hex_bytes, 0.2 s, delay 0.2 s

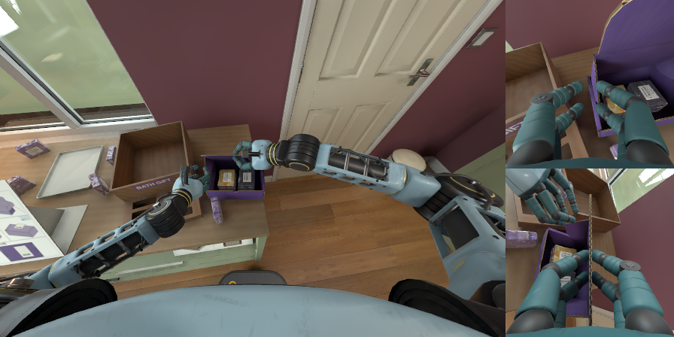R -39 419 347, -69 58 44, -1 -62 79, 0, tips 18 -5 130, 19 7 131, -19 6 130, -19 -6 131. L -186 498 333, 10 45 89, 98 10 -16, 16, tips 19 16 131, 19 -16 131, -19 -16 131, -19 17 131. Base. Head 0 54. Camera 1477, 0 81 58, 100 0 0

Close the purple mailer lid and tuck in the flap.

7FB7C48036BA7FA6CCFFF80080080080080080080080080080080080082A75D812718705944DCA8008008008008008008008008008007EC7FC800800800800800
